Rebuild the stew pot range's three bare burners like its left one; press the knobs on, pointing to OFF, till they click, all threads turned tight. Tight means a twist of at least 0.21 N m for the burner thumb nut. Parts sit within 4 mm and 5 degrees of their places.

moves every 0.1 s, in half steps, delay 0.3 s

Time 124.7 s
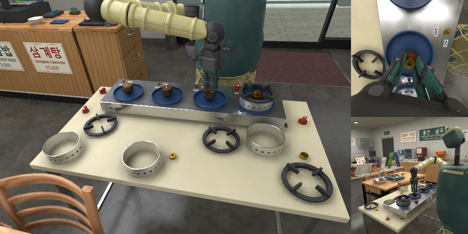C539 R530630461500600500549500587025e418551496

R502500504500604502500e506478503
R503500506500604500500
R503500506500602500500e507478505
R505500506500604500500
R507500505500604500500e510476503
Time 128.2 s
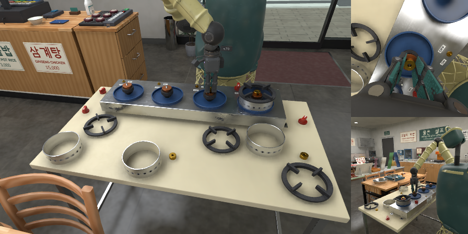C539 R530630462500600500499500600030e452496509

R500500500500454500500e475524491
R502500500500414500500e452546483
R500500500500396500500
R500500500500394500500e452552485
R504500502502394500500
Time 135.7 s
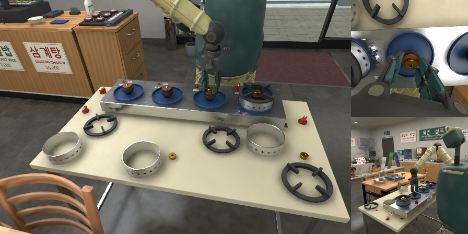C539 R531630462499600500416500554039e439510505

R509454491
R531452472
R555464451502498500500
R571480433e560500447
R576492429500498500500e567508436
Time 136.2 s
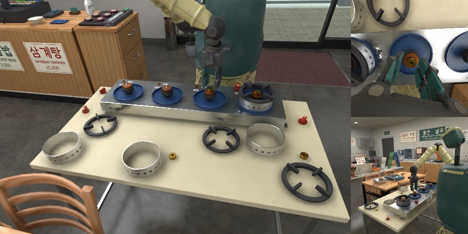C539 R532624460500600499416500554039e438509507

R576498429e573510435
R578502429498498498500e573512439
R578506429498496498500e574518441
R578508429e574522443
R578508429498498500500e576526445
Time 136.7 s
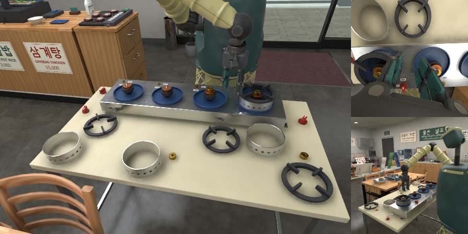C539 R551619441499600501415499553039e455508493

R578508429498498500500e575528449
R578508427e575528453
R576508427498498498500e575532455
R576508429e576536457
R576508429498498500500e578538461
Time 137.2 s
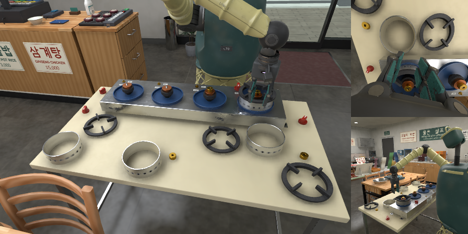C539 R573621421499600501414499551039e476515477

R576514429e582542462
R576522429498498498500e582546464
R573536433e579554467
R566550440498498500500e575564467
R551566452498498500500
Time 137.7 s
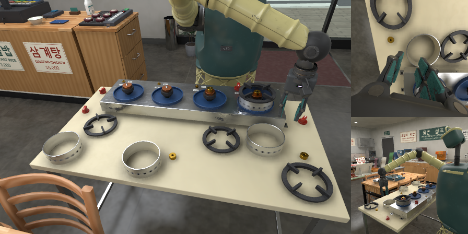C539 R594624401499600501413499549039e498525464

R534576466496498498500
R520572480
R507558489e515536486
R502542496e503524492
R500526498e501516494
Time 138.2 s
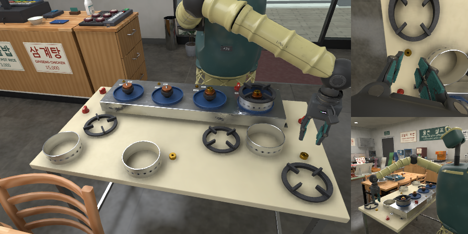C539 R608640388500600501412499548039e517542456

R500512500
hold
hold
hold
hold
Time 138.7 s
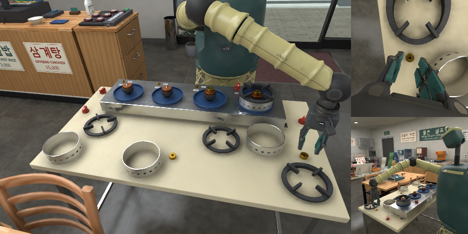C539 R609648387500600500412500548039e520548454

R498518500
R498536502
R500544502
R500540500
R500532502e501520494
R500522500e499518494
